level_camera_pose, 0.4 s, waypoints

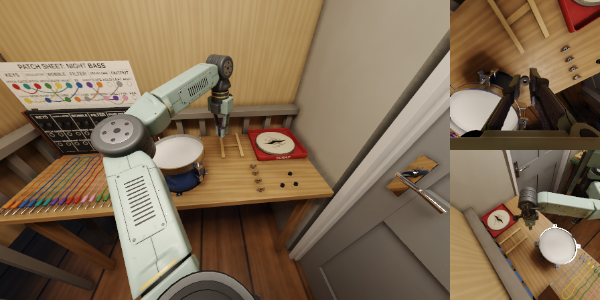R -17 343 552, 0 100 0, 89 0 -46, 16. Head -16 39. Camera 533, 0 63 78, 100 0 0
R496586388500600500589500454016 E500500

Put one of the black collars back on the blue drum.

R474585395500600500595500469014 E501500
